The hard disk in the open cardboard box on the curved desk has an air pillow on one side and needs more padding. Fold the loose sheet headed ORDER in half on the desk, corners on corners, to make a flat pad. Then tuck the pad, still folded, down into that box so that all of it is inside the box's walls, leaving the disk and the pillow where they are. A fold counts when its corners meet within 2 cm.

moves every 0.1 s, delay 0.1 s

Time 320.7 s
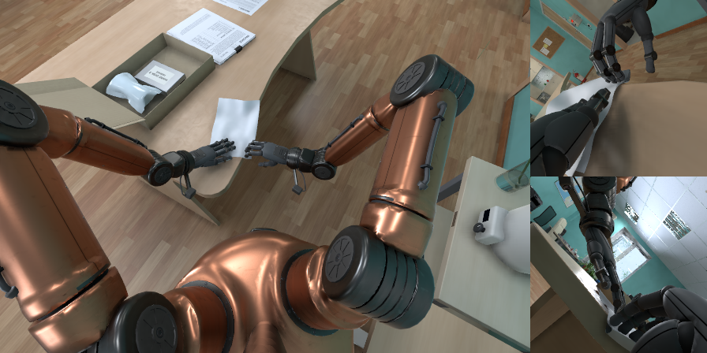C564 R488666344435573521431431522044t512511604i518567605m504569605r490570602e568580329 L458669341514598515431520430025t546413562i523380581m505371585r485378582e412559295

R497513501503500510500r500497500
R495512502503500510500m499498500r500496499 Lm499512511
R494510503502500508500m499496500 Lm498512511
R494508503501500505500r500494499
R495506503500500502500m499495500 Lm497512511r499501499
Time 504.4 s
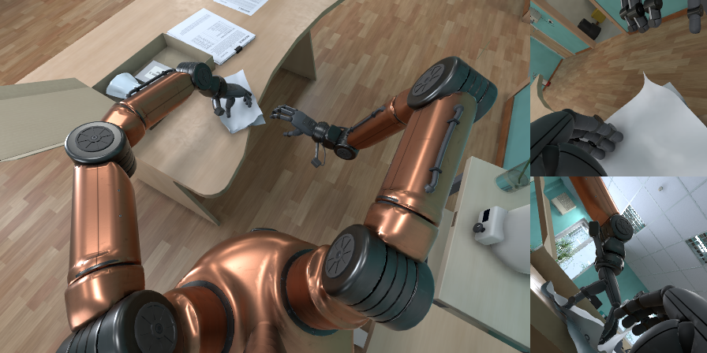C564 R508656370431562538446421530066t512500605i518579605m503579605r490580602e574578325 L475660390501600501420501441066t512500605i517421605m503421605r489421602e421598309

Lm501500500
R500499501 L499503499500497499500
R501498504499499499500 L499503498500493499500t502500500
R501497506 L498503497500490500500
R501497506500499499500 L499503497500488500500e493490498
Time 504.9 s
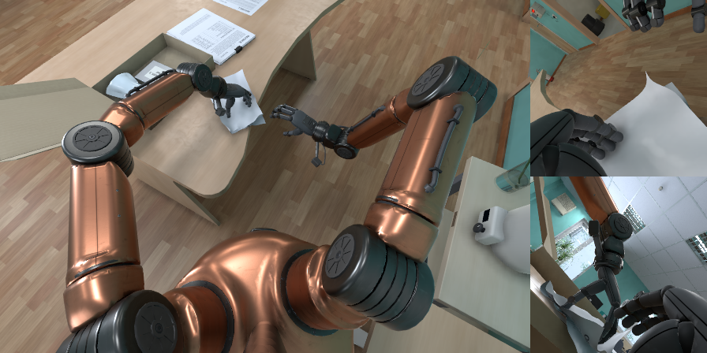C564 R508656371431562537446422530066t512500605i518579605m503579605r490580602e574577325 L474660389501600501423501437066t511500605i517421605m504421605r489421602e420597308

R502497505500499499500 L500503497500488499500t503500500
R502497505499498498500 L500503496500488499500
R502497506 L501503496500487500500t504500500m499500500
R502497506500499499500 L501503496500487500500t504499500
R501498506500499499500 L502503496500488499500
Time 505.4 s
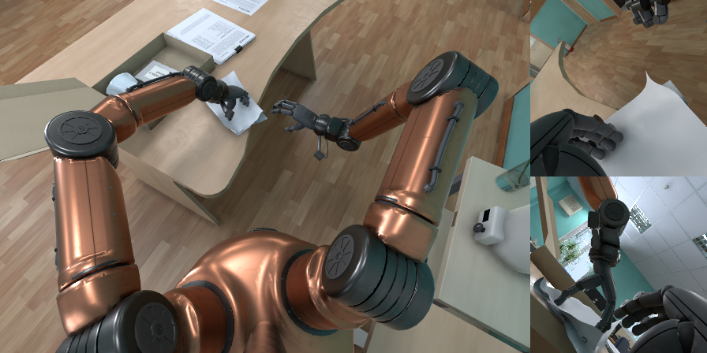C564 R509654374432564535443423530066t512500605i518579605m503579605r490580602e573576326 L474660388500600501439501421067t511501604i517421605m504421605r489421602e419589308

R501497506499499499500 L502502496500488499500t504499500e506485501
R501497505499499499500 L503503497500487500500e508487501
R502497505500498499500 L504503497500487500500
R502498506499498499500 L505502496500488499500
R502497506499499498500 L505502497501488500500
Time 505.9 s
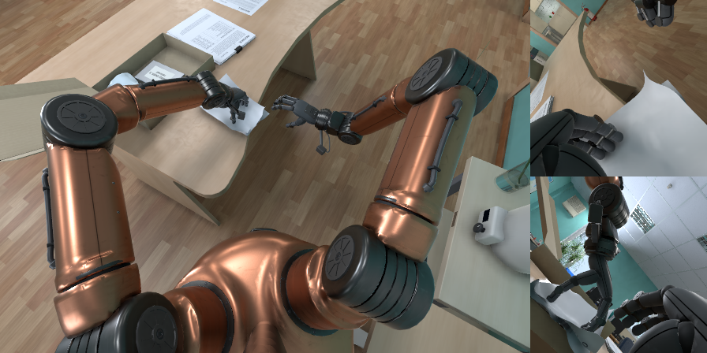C564 R510653377432566532441425528066t512500605i518579605m503579605r490580602e572574326 L475660387500600501459501409067t513501604i517421605m503422605r489421602e423580308

R501498504 L504503497500487500500
L505503497500488500500t502498501m501500500
L503502498500492500500
hold
L500503499501499500500
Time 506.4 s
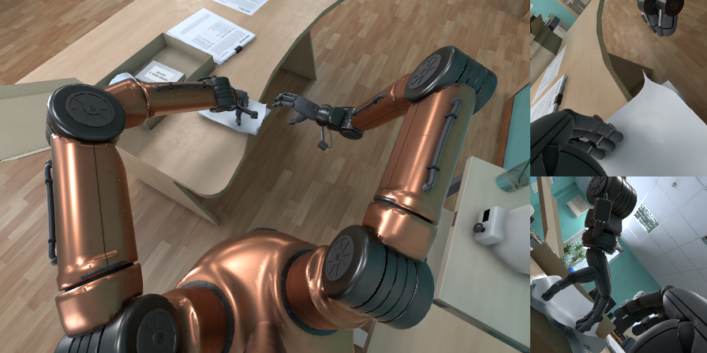C564 R510652378433567531439426529066t512500605i518579605m503579605r490580602e571574326 L477660386500600501478501403067t513501604i517421605m503422605r489421602e427577309

hold
hold
L500503500t502498500
hold
R498499502499499499500
R492497508497497494500
